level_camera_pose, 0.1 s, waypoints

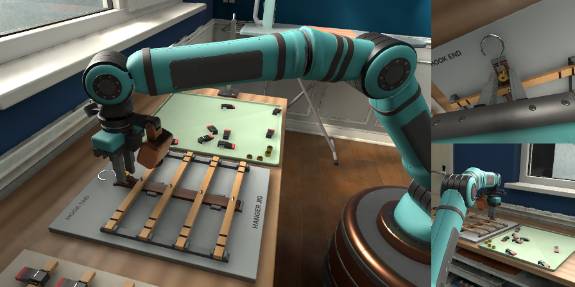R -187 417 505, -1 100 0, 36 0 93, 22. Base. Camera 467, 2 55 84, 100 -4 0
R453604376499600500536500593022 B500500500

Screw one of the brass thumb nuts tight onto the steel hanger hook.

R453604376500600500509500600022
